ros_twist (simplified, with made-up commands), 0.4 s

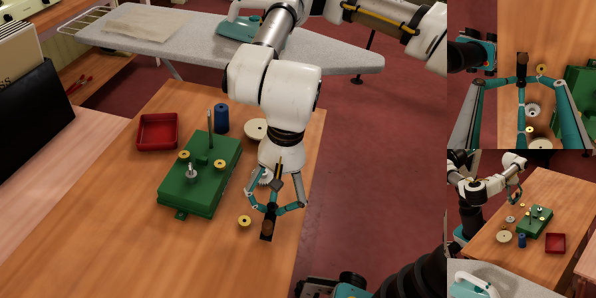R 367 37 49, 0 0 -100, 95 -31 0, 17, tips 0 -15 198, 12 7 199, -13 8 198. Camera 286 424 598, 32 -64 -70, -90 -44 -1

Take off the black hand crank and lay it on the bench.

twist: {linear: {x: -0.012, y: -0.001, z: -0.044}, angular: {x: 0.00, y: 0.00, z: 0.00}}
gripper: {position: 0.002}
thumb: {thumb_x: 0.000, thumb_y: 0.000, thumb_z: 0.000}
index: {index_x: 0.000, index_y: 0.000, index_z: 0.000}
middle: {middle_x: 0.000, middle_y: 0.000, middle_z: 0.000}
